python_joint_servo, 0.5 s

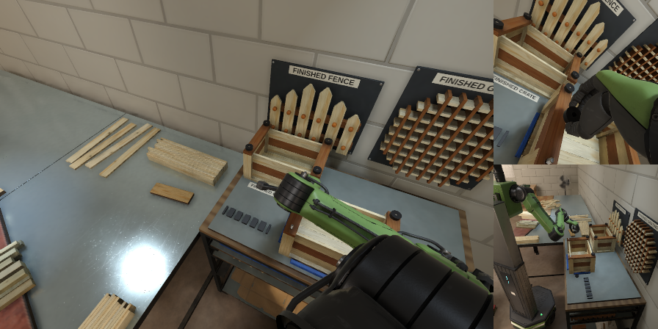R joints -13 44 129 -106 82, 354 -411 1098, 0 -11 -99, 37 -92 10, 23, tips 15 26 124, 24 66 125, 6 64 125, -10 43 56. Torso joints 931. Base. Head -35 47. Camera 116 -47 1686, 56 -39 -73, -58 -82 0
arm.servo_j([-0.233, 0.769, 2.246, -1.852, 1.430])
arm.gripper.move(0.023)
arm.move_thumb(0.015, 0.026, 0.124)
arm.move_index(0.024, 0.066, 0.125)
arm.move_middle(0.006, 0.064, 0.125)
arm.move_ring(-0.010, 0.043, 0.056)
torso.move(0.931)
base.move(0.000, 0.000, 0.000)
head.move(-0.614, 0.819)

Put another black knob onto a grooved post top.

arm.servo_j([-0.395, 0.737, 2.370, -1.736, 1.396])
arm.gripper.move(0.008)
arm.move_thumb(0.016, 0.039, 0.121)
arm.move_index(0.023, 0.060, 0.124)
arm.move_middle(0.006, 0.057, 0.123)
